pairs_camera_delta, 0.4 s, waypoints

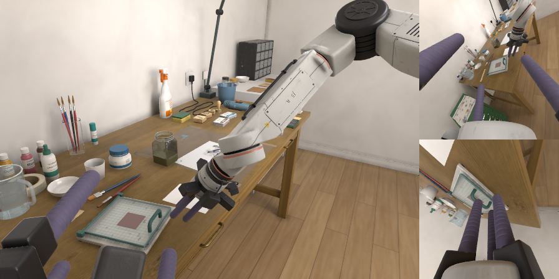R -74 182 712, -58 67 47, 77 64 3, 25. L -104 101 289, -2 -33 94, 92 36 15, 116. Camera 1280, 2 -92 -39

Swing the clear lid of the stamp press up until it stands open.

R: position x=-33 y=+31 z=+22 rotation rx=+0.0 ry=-0.1 rz=+0.1 | L: position x=+0 y=-1 z=+1 rotation rx=+0.0 ry=+0.0 rz=+0.1
